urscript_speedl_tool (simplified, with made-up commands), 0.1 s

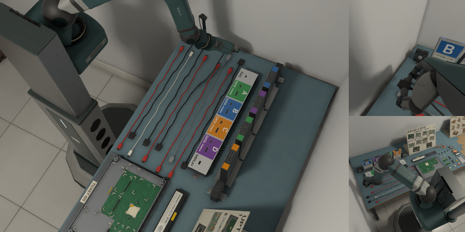R 121 1367 986, 22 87 43, 89 0 -45, 10, tips 18 29 107, 18 63 108, 6 45 62. Base. Camera 1431, -7 89 45, 100 7 0

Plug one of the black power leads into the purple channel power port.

speedl(in_tool([-0.060, 0.178, -0.116, -0.12, -0.02, 0.25]), a=5)
rq_move(255)
set_thumb([0.000, 0.000, 0.000])
set_index([0.000, 0.000, 0.000])
set_middle([0.000, 0.000, 0.000])
set_base([0.000, 0.000, 0.00])
